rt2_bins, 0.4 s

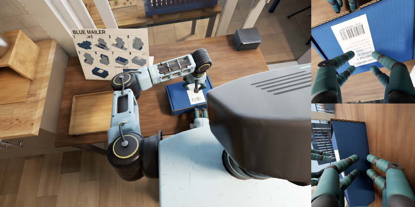R 321 -18 41, 85 -7 -52, -52 3 -86, 16, tips 18 -16 131, 19 16 131, -19 16 131, -19 -15 131. L 445 5 111, 7 1 -100, 14 99 2, 34, tips 18 25 131, 19 -25 131, -19 -25 131, -19 25 131. Base. Camera 29 131 859, 40 9 -91, -1 -99 -10

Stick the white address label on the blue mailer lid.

0 128 126 129 128 126 139 218 128 128 128 128 128 128 128 128 128 128 127 128 127 127 127 128 130 140 176 128 128 128 128 128 128 128 128 128 128 128 128 128 128 128
